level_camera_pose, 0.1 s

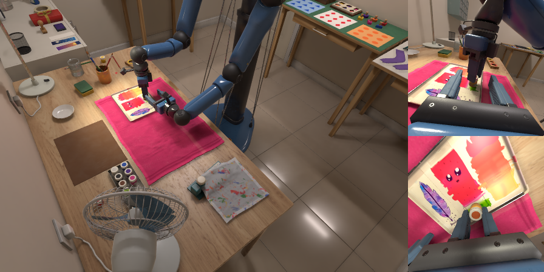R -265 857 1006, 1 100 0, -21 0 98, 29. L -210 817 943, -68 7 73, 73 0 68, 60. Base. Camera 1656, 4 76 64, 100 -5 0
R434714502501600500479500598029 L447704486432507573573500568060 B500500500

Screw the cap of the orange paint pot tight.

R434715502501600500510500600025
